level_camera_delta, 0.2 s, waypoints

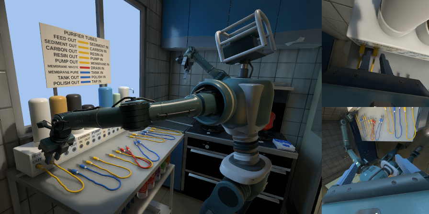R 158 -6 1117, -28 69 -67, 23 72 65, 110. L -437 372 602, -44 87 20, 42 1 91, 26. Base. Camera 431, 1 22 98, 100 -4 0

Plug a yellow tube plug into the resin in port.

R500500500501501499500 L530486507500500500500 B500500500
